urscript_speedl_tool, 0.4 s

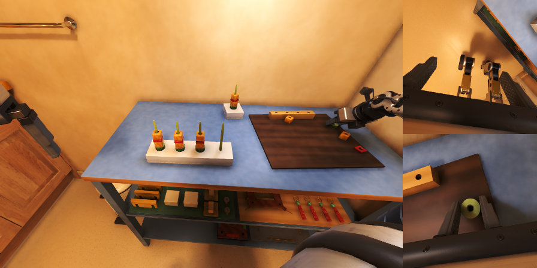R 569 402 539, 3 79 61, 100 0 -5, 34. L -310 196 160, 0 100 0, 90 0 44, 110. Camera 1250, 0 65 76, 100 0 0

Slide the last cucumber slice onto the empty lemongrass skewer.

speedl(in_tool([0.037, -0.124, -0.125, 0.00, 0.00, 0.00]), a=5) # right
rq_move(180) # right
speedl(in_tool([0.000, 0.000, 0.000, 0.00, 0.00, 0.00]), a=5) # left
rq_move(0) # left
